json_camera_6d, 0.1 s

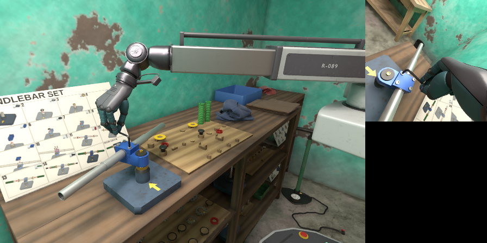R -200 24 642, -9 90 42, -55 31 -77, 0, tips 16 39 122, 24 55 121, 7 54 122, -8 29 64, -17 31 57. Base. Camera 433, 2 -93 -36
{"arm": {"position": [-0.200, 0.024, 0.642], "rotation": [0.828, 0.299, -0.474, -0.554, 0.308, -0.774], "gripper": 0.000, "thumb": [0.016, 0.039, 0.122], "index": [0.024, 0.055, 0.121], "middle": [0.007, 0.054, 0.122], "ring": [-0.008, 0.029, 0.064], "little": [-0.017, 0.031, 0.057]}, "base": [0.000, 0.000, 0.000]}

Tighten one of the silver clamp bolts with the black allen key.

{"arm": {"position": [-0.201, 0.025, 0.642], "rotation": [0.828, 0.299, -0.475, -0.555, 0.307, -0.773], "gripper": 0.000, "thumb": [0.018, 0.056, 0.115], "index": [0.023, 0.050, 0.120], "middle": [0.006, 0.044, 0.117], "ring": [-0.008, 0.029, 0.064], "little": [-0.016, 0.031, 0.058]}, "base": [0.000, 0.000, 0.000]}
